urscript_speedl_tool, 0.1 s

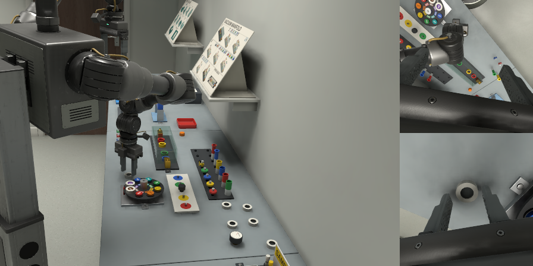R -236 777 1406, 0 100 1, 83 0 -56, 47. L -290 305 1410, 0 100 0, -71 0 71, 110. Base. Camera 808, 3 39 92, 100 -7 0

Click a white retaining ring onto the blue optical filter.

speedl(in_tool([0.001, 0.001, 0.037, 0.00, 0.00, 0.00]), a=5) # right
rq_move(147) # right
speedl(in_tool([0.000, 0.000, 0.000, 0.00, 0.00, 0.00]), a=5) # left
rq_move(0) # left
set_base([0.000, 0.000, 0.00])
